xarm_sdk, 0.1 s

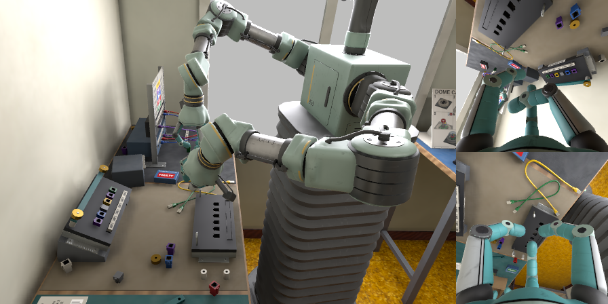R 486 -37 214, -1 0 -100, -98 20 1, 25, tips 0 -21 133, 18 10 133, -18 10 133. L 511 197 233, 21 -54 -82, 43 80 -42, 31, tips 0 -29 102, 18 -10 146, -18 -11 147. Base. Camera 562 863 697, -18 -86 -48, -98 18 5
right.set_servo_cartesian([486.1, -36.9, 214.3, 179.5, -0.1, -101.3])
right.set_gripper_position(151)
right.move_thumb(0.0, -20.7, 133.0)
right.move_index(17.6, 10.2, 132.8)
right.move_middle(-18.1, 10.4, 132.6)
left.set_servo_cartesian([510.6, 196.8, 233.1, -153.0, 23.6, 163.5])
left.set_gripper_position(186)
left.move_thumb(0.0, -28.8, 102.4)
left.move_index(17.9, -10.4, 146.4)
left.move_middle(-17.9, -11.0, 147.2)
base.move(0.0, 0.0, 0.0)

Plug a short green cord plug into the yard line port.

right.set_servo_cartesian([505.4, -14.0, 178.1, 180.0, -0.2, -101.8])
right.set_gripper_position(152)
right.move_thumb(0.0, -20.8, 133.0)
right.move_index(17.9, 10.3, 132.9)
right.move_middle(-17.8, 10.4, 133.0)
left.set_servo_cartesian([511.1, 196.8, 232.9, -153.0, 23.6, 163.5])
left.set_gripper_position(185)
left.move_thumb(0.0, -28.6, 102.1)
left.move_index(18.4, -10.8, 146.4)
left.move_middle(-17.6, -10.9, 147.1)
